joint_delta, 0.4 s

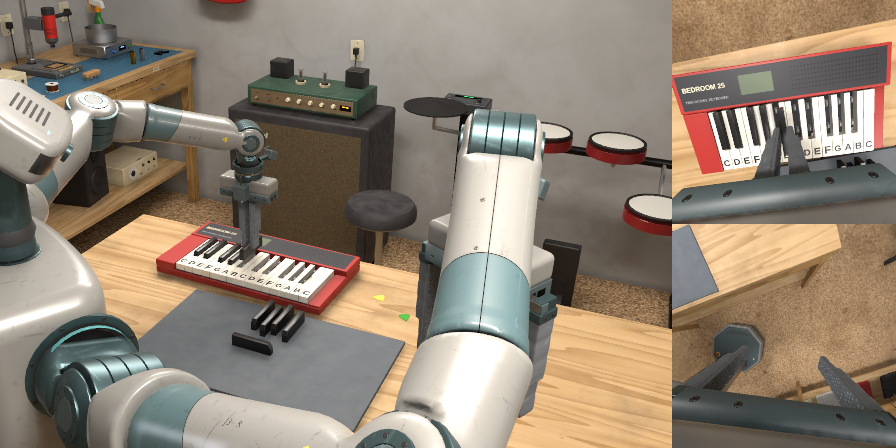R joints 165 72 -128 110 -58 115 -142, 387 -479 1273, 0 0 -100, 0 -100 0, 128. L joints 105 48 -120 73 -74 75 47, 693 448 953, 0 -1 -100, 44 -90 1, 11. Torso joints 710. Base. Camera -162 -900 1776, 57 69 -44, 78 -63 2

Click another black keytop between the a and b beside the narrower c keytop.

L490505495488497491484489 B500500500
